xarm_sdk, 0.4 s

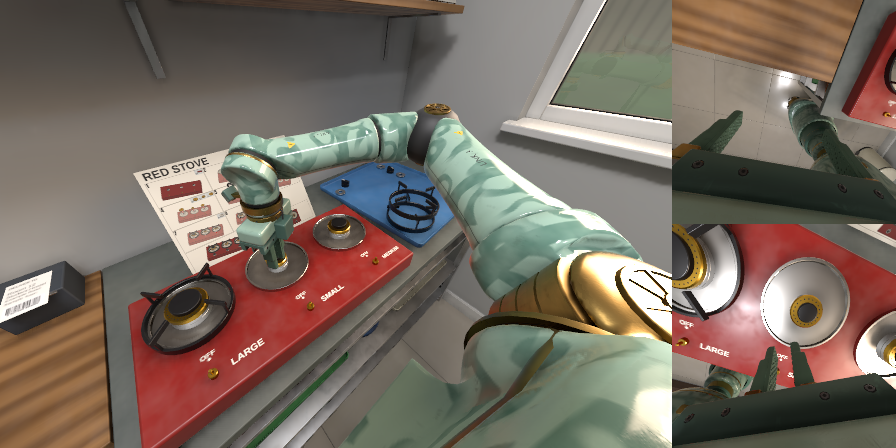R 456 -165 160, 0 1 -100, 54 -84 0, 20. L 357 354 283, 0 0 -100, 0 -100 0, 110. Base. Head -41 40. Camera 133 -55 519, 58 -50 -64, -65 -76 0
right.set_servo_cartesian([456.1, -165.3, 159.5, -179.7, -0.3, 32.9])
right.set_gripper_position(151)
left.set_servo_cartesian([357.2, 354.4, 283.1, 179.9, 0.0, 0.1])
left.set_gripper_position(850)
base.move(0.0, 0.0, 0.0)
head.move(-40.6, 39.9)

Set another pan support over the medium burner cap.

right.set_servo_cartesian([443.4, -269.2, 158.2, -179.8, 0.0, 22.8])
left.set_servo_cartesian([357.1, 354.0, 283.3, 180.0, 0.0, 0.1])
